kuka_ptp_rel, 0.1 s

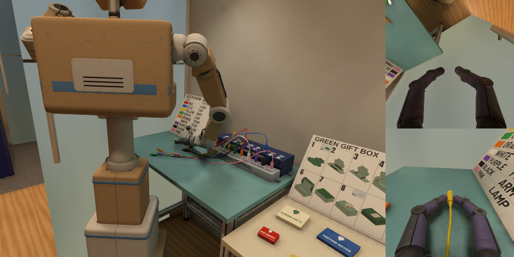R joints 26 29 -84 48 29 28 148, 467 -188 870, 71 65 -28, 68 -74 -1, 9, tips 0 -12 147, 0 13 148. L joints 120 17 -115 135 -72 -5 130, 343 199 1130, 32 10 -94, -27 96 1, 20, tips 0 18 146, 0 -18 147. Torso joints 668. Base. Camera -833 -297 1352, 96 2 -29, 3 -100 3

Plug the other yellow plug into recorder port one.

R: PTP_REL {A1 5.51, A2 5.69, A3 -3.33, A4 5.83, A5 -5.94, A6 1.21, A7 -0.03}
R: GRIP(0.0)
R: SET_thumb({thumb_x 0.0, thumb_y 6.6, thumb_z -3.3})
R: SET_index({index_x 0.0, index_y -8.9, index_z -7.0})
L: PTP_REL {A1 -0.02, A2 -0.01, A3 -0.01, A4 -0.07, A5 0.01, A6 0.00, A7 -0.06}
L: GRIP(20.6)
